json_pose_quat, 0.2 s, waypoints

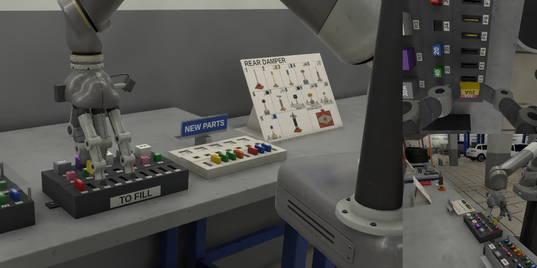R 472 397 965, -3 -2 -100, -95 -30 4, 21, tips 0 -23 175, 30 94 177, 0 21 178, -30 95 176. Camera -499 547 1317, 89 -35 -29, -35 -94 4
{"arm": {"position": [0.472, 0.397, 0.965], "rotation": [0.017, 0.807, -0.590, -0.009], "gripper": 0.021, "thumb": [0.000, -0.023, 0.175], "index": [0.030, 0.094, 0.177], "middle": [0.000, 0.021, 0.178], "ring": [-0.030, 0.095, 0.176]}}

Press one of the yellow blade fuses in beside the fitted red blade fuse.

{"arm": {"position": [0.472, 0.400, 0.955], "rotation": [0.015, 0.807, -0.590, -0.011], "gripper": 0.007, "thumb": [0.000, 0.011, 0.157], "middle": [0.000, -0.031, 0.144]}}
